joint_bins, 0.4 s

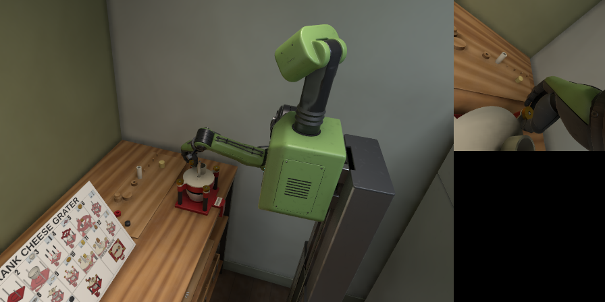R joints 1 34 113 -89 36, 449 -406 1000, -12 -23 -97, 83 -55 3, 28, tips 14 24 125, 24 67 125, 6 68 126, -10 40 66. Torso joints 853. Base. Camera 125 710 1849, 13 -82 -56, -97 -21 9

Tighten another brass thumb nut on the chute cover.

129 128 128 124 141 22 129 136 126 128 124 128 128 125 127 128 128 127 128 128 128 128
